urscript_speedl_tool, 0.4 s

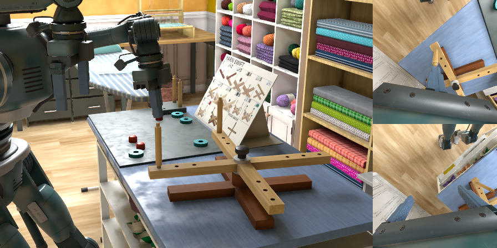R -231 274 968, 0 100 0, 17 0 99, 110. L -73 384 1200, 13 99 -9, 50 1 87, 0. Base. Camera 634, 0 33 95, 100 0 0

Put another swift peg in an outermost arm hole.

speedl(in_tool([0.000, 0.000, 0.000, 0.00, 0.00, 0.00]), a=5) # right
rq_move(0) # right
speedl(in_tool([0.003, 0.000, 0.017, 0.00, 0.00, 0.00]), a=5) # left
rq_move(255) # left
set_base([0.000, 0.000, 0.000])
